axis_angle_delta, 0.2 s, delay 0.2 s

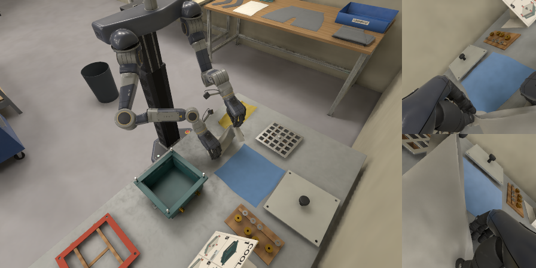R 548 -154 18, 0 0 -100, 100 1 0, 42, tips 15 18 125, 21 75 125, 4 75 125, -12 76 121, -28 79 110. L 587 -35 153, 14 -3 -99, -97 22 -14, 0, tips 9 -41 124, 18 -50 125, 4 -55 127, -12 -47 122, -28 -49 109. Base. Camera 976 -631 916, -47 44 -76, 73 68 -5

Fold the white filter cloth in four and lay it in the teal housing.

right gripper: 2.7; thumb: 0.0 0.8 0.0; index: 0.0 -0.8 0.0; middle: 0.0 -0.8 0.0; ring: 0.0 -0.8 0.0; little: 0.0 -0.4 0.0
left position: 0.0 0.0 0.0; thumb: 0.9 -2.4 -1.0; index: 0.2 1.4 -0.6; middle: 0.1 1.0 -0.5; ring: 0.0 0.0 0.0; little: 0.0 0.0 0.0
base: 0.0 0.0 0.0
